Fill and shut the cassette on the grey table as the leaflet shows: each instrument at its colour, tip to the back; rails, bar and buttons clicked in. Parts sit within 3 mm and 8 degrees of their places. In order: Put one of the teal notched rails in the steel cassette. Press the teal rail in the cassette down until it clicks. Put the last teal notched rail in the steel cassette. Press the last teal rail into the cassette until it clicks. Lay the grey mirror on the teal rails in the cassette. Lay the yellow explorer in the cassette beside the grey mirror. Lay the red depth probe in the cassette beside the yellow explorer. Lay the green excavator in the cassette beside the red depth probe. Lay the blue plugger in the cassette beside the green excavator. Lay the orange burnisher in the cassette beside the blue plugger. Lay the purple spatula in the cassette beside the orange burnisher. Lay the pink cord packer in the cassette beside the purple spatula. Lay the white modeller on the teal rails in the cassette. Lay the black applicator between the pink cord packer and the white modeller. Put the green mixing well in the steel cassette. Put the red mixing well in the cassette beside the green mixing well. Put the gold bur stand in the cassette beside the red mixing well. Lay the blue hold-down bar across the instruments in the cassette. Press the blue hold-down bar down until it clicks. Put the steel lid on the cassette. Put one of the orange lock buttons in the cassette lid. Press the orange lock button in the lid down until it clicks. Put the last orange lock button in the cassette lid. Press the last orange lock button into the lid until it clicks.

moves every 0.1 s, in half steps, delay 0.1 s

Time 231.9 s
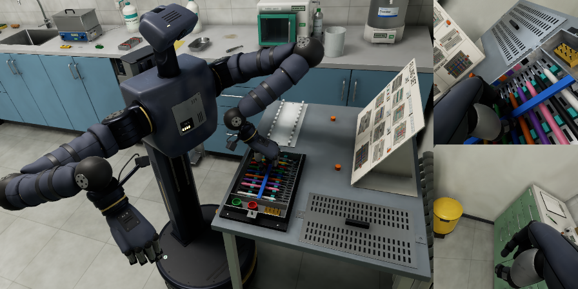C538 R444653358500600500569500427005t515533624i516561625m506544574r490540566l479539559e355632398 L521694458500600501407500537001t516465625i516442626m506456566r490458559l478460553e560609498

L500500500498500500500
L500500500
hold
Lt501494498i501506498
Lt500498499i500502499
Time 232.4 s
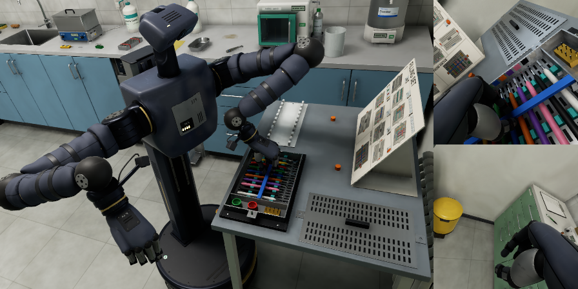C538 R444653358500600500568500427005t515533624i516561625m506544574r490540566l479539559e355632398 L520694458500600500407500537001t516465625i516442626m506456566r490458559l478460553e561609498

Lt500501500i500499500
Lt500502500i500498500
Lt500503500i499496500
Lt500504500i499495500
Lt500505500i499493500m500501503r500501503l500501502
Lt500503500i500496500m500502504r500501505l501502503
